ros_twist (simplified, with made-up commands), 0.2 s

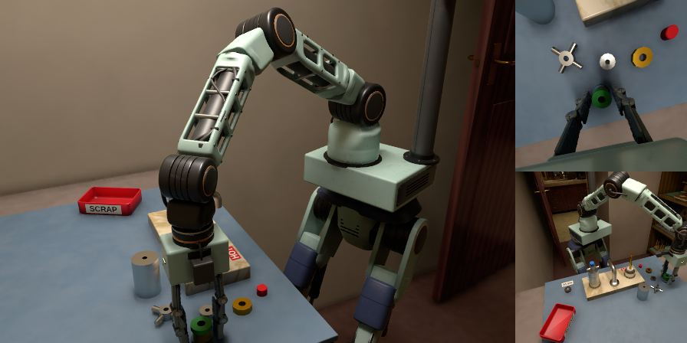R 629 107 38, -1 0 -100, -92 39 1, 47. Base. Camera 992 601 581, -66 -65 -39, -70 71 0

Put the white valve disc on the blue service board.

twist: {linear: {x: -0.003, y: -0.004, z: 0.154}, angular: {x: 0.00, y: 0.00, z: -0.17}}
gripper: {position: 0.047}
cmd_vel: {linear: {x: 0.000, y: 0.000}, angular: {z: 0.00}}
